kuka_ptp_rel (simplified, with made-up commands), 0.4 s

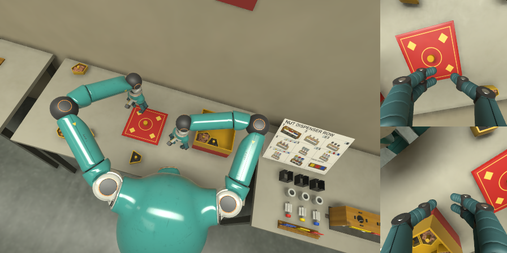R joints 128 47 -89 121 110 -73 44, 339 -15 142, -1 0 -100, 61 79 0, 26, tips 0 -22 145, 12 21 147, -12 21 147. L joints 126 71 -104 100 -68 77 115, 502 229 153, 1 0 -100, 40 92 0, 26, tips 0 22 146, 12 -21 146, -12 -21 147. Torso joints 442. Base. Camera -77 30 1208, 44 -8 -89, 11 -98 14

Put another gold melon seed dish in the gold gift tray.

R: PTP_REL {A1 4.94, A2 -14.69, A3 -0.84, A4 -8.13, A5 2.24, A6 3.18, A7 19.73}
R: GRIP(26.0)
L: PTP_REL {A1 -0.12, A2 -0.07, A3 -0.03, A4 -0.07, A5 -0.01, A6 -0.07, A7 -0.04}
L: GRIP(25.7)
